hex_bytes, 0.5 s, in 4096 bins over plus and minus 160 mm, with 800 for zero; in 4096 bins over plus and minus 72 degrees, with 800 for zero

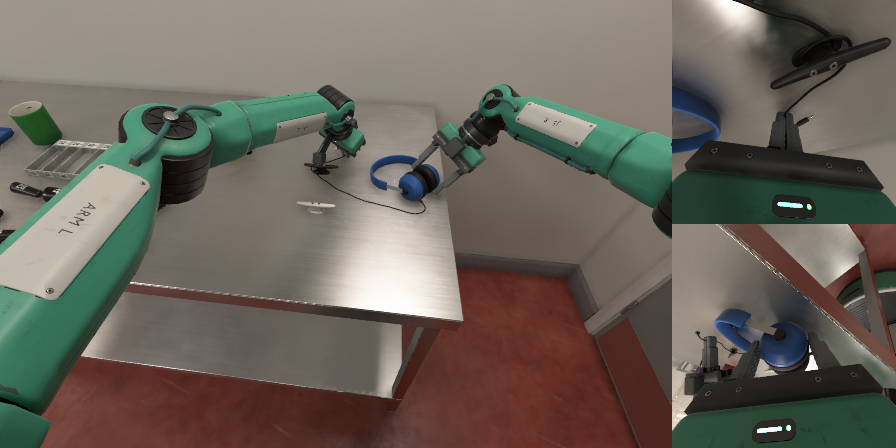R 217 512 608, -58 81 -7, 56 34 -75, 69. L 28 530 732, 17 87 47, -77 -18 61, 1. Camera 1401, 0 75 67, 100 0 0

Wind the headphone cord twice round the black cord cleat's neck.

8008008008008008007589D04EB63A970934CE9FFF
